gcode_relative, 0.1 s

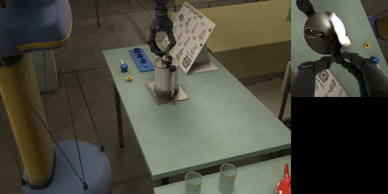R 595 -82 185, 0 1 -100, -89 45 1, 19, tips 0 -24 176, 15 18 178, -15 16 178. Base. Camera 336 -1520 876, 10 83 -55, 99 -14 -3

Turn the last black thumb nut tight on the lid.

G91 G1 X0.0 Y0.0 Z0.0 A-0.5 B0.2 C-4.6 S3.7
